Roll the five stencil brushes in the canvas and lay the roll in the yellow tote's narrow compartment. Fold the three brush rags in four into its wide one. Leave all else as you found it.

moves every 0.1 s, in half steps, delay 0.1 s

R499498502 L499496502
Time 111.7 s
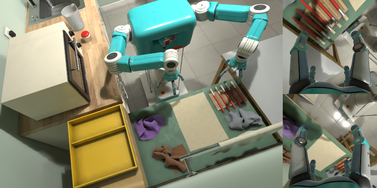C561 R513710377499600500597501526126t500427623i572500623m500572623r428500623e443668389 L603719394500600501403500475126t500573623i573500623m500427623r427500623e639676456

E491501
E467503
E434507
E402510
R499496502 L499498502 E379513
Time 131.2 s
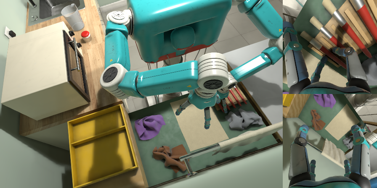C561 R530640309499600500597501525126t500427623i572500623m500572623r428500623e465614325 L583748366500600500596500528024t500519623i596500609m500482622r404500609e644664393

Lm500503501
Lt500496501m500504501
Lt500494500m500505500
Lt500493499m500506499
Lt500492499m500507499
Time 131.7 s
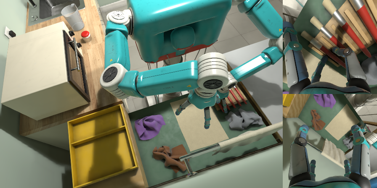C561 R530640309499600500597501525126t500427623i572500623m500572623r428500623e465614325 L584748366501600500596499528017t500516624i596500609m500486623r404500609e644664393

Lt500492499m500506500
Lm500505500
Lt500492499m500505500
Lt500491498m500506499
Lm500501499
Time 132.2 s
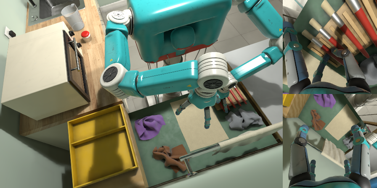C561 R530640309499600500597501525126t500427623i572500623m500572623r428500623e465614325 L584748366501600501596499528010t500514625i596500609m500491624r404500609e644664393

Lt500492498m500503499
Lt500490495i499500500m500509495r501500500
Lt500489494i497500502m500511494r503500502
Li497500503m500511494r503500503
L494510500i498500502r502500502
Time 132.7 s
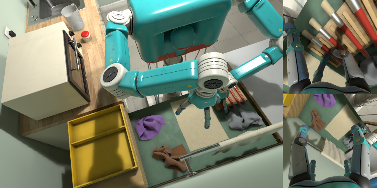C561 R530640309499600500597501525126t500427623i572500623m500572623r428500623e465614325 L584748366501600501596499528006t500512624i591500613m500492623r409500613e644664393

hold
hold
L496498501
L496490501
L498480501i499500501r501500501
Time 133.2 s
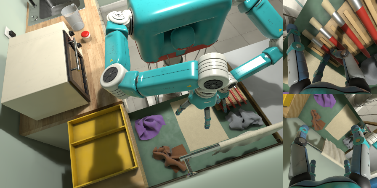C561 R530640308499600500597501525126t500427623i572500623m500572623r428500623e465614325 L584748366500600501596500528006t500511624i592500613m500492623r408500613e644664393

L500474502
L500474500
L500476500
L500484502
hold
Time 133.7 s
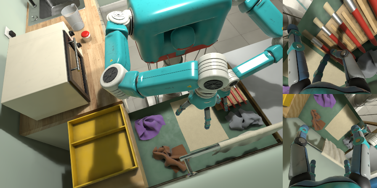C561 R530640309499600500597501525126t500427623i572500623m500572623r428500623e465614325 L584742366500600500596500528006t500511624i591500613m500492623r409500613e646661393

hold
hold
L491498496500492500500
L482498491500482500500
L478498488500478500500
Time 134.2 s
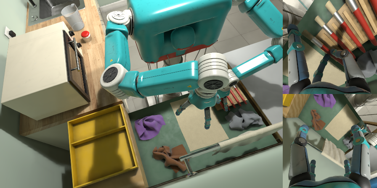C561 R530640309499600500597501525126t500427623i572500623m500572623r428500623e465614325 L582742365500600500594500534006t500511624i591500613m500492624r409500613e644662392

L479498486498478500500
L476498488498478500500
L477498486500476500500
L477498486500474500500
L475498485500472500500
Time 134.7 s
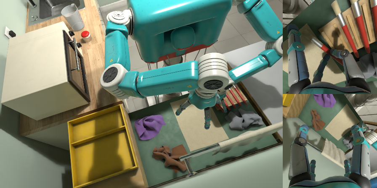C561 R530640309499600500597501525126t500427623i572500623m500572623r428500623e465614325 L575742360500600500582500557006t500511624i591500613m500492624r409500613e639666390

L473496483500472500500
L473496483498470500500
L472498482498468500500
L472498482500466500500
L472498480500464500500
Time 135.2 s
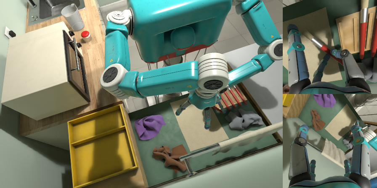C561 R530640309499600500597501525126t500427623i572500623m500572623r428500623e465614325 L567742355500600500561500579006t500511624i591500613m500491624r409500613e631671387

L470498480500464500500
L469498477498464500500e467510485
L469498476498464500500
L469498476500464500500
L467498475500462500500
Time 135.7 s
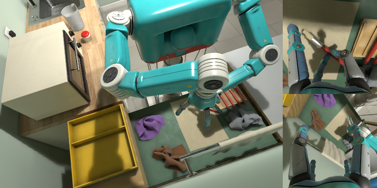C561 R530640309499600500597501525126t500427623i572500623m500572623r428500623e465614325 L560742349501600500533499594006t500511624i591500613m500491624r409500613e621675384

L466500473498462500500
L468502473498464500500
L473502478500466500500
L476502481500466502500
L479502484498466501500
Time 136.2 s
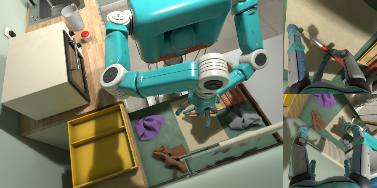C561 R530640309499600500597501525126t500427623i572500623m500572623r428500623e465614325 L551743342500600501498499600006t500511624i591500613m500491624r409500613e610677382

L483502487498470500500
L490502491500472500500
L495502495500474500500
L496504499500484500500
L498508501498494500500
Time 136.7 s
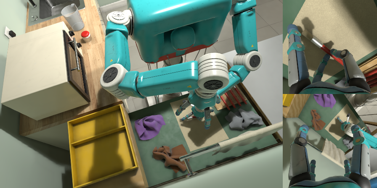C561 R530640309499600500597501525126t500427623i572500623m500572623r428500623e465614325 L549745339500600501474499597006t500511624i591500613m500491624r409500613e605679382

L500510502498498500500m500512494
L500512502
L500512502
L500512502
L500506502
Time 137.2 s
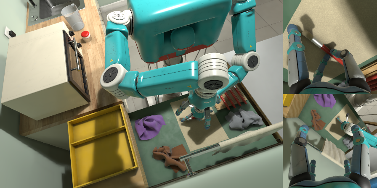C561 R530640309499600500597501525126t500427623i572500623m500572623r428500623e465614325 L548749339501600500473500596006t500511624i591500613m500491624r409500613e604681383

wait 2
Lt500496498m500506497
Lt500501500m500501500
Lt500502500m500498500
Lt500503500m500497500
Lt500503499m500496499
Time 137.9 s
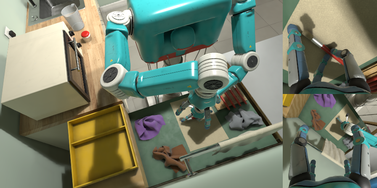C561 R530640309499600500597501525126t500427623i572500623m500572623r428500623e465614325 L548749339500600500473500596010t500513624i591500613m500490624r409500613e604681383

Lt500505499i502500499m500493499r498500499
Lt500502499i503500497m500495499r497500497
Li504500496r496500496
Lt500499500i503500497r497500497
hold
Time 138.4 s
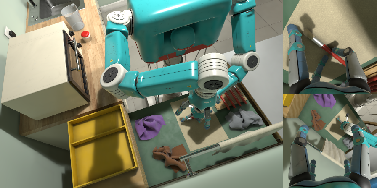C561 R530640309499600500597501525126t500427623i572500623m500572623r428500623e465614325 L549749339500600500473500596019t500516623i591500613m500484623r409500613e604681383

hold
hold
L500488502
L500480502
L500476500
L500476500
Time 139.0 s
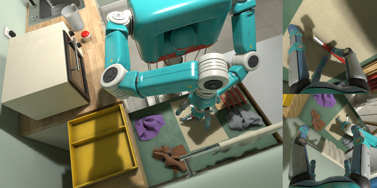C561 R530640309499600500597501525126t500427623i572500623m500572623r428500623e465614325 L549746339500600500473500596019t500516623i590500614m500484623r410500614e605680383

L500476502
L500478502
L500486500e504490493
L500494500
hold
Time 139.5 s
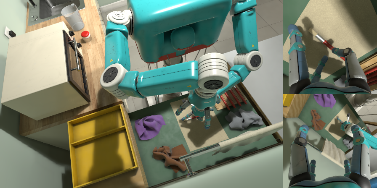C561 R530640309499600500597501525126t500427623i572500623m500572623r428500623e465614325 L549742339500600500473500596019t500516623i590500614m500484623r410500614e606678381

hold
L508496508502508500500t500502500m500498500
L515494514502516500500
L519492515500520500500t500502500
L521492514498522500500
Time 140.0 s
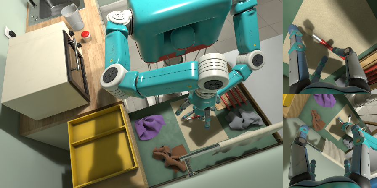C561 R530640309499600500597501525126t500427623i572500623m500572623r428500623e465614325 L551741341500600501483499599022t500518623i590500614m500482623r410500614e610678382

L521492516500522500500
L521494516500524500500
L524494519500524500500
L524494519500526500500
L526494519500526500500
